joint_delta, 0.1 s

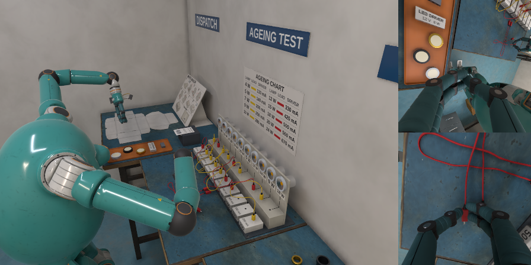R joints 63 55 -52 113 70 -98 54, 422 -194 40, 1 -5 -100, 98 20 0, 5, tips 0 -11 145, 12 10 146, -12 12 146. L joints 70 113 -63 104 -41 77 -87, 360 395 230, -2 -51 -86, -3 -86 51, 0, tips 0 5 144, 12 -3 146, -12 -3 146. Torso joints 461. Base. Camera 36 -984 824, 44 78 -45, 86 -51 -3

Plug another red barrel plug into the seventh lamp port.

R502513518523510506495495t500509496i500492497m500492497 L500500500500500500500501t500499500i500500499m500500499 B500500500
